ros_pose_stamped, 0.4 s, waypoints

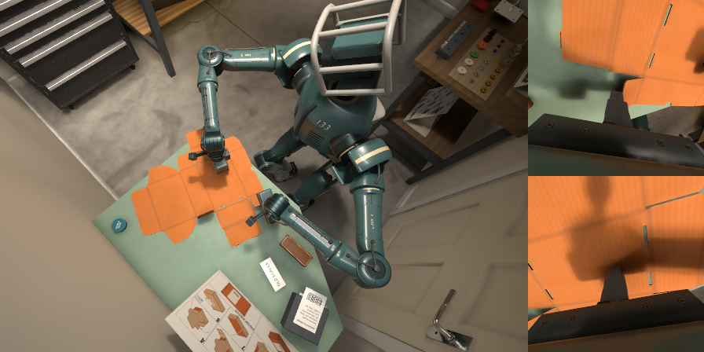R 445 -47 15, 1 6 -100, -1 -100 -6, 0. L 356 172 44, 1 -25 -97, -3 -97 25, 0. Base. Camera 517 336 981, -22 -27 -94, -90 43 8
right_pose: {position: {x: 0.4451, y: -0.0475, z: 0.0148}, orientation: {x: -1.000, y: 0.008, z: -0.005, w: 0.030}}
right_gripper: {position: 0.0000}
left_pose: {position: {x: 0.3555, y: 0.1716, z: 0.0441}, orientation: {x: 0.992, y: -0.014, z: 0.007, w: 0.125}}
left_gripper: {position: 0.0000}
base: {forward: 0.0000, left: 0.0000, turn_left: 0.000}

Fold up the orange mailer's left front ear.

right_pose: {position: {x: 0.4452, y: -0.0467, z: 0.0008}, orientation: {x: -0.999, y: 0.008, z: -0.002, w: 0.033}}
right_gripper: {position: 0.0003}
left_pose: {position: {x: 0.3562, y: 0.1232, z: 0.0581}, orientation: {x: 0.994, y: -0.015, z: 0.007, w: 0.106}}
left_gripper: {position: 0.0004}
base: {forward: 0.0000, left: -0.0003, turn_left: -0.001}
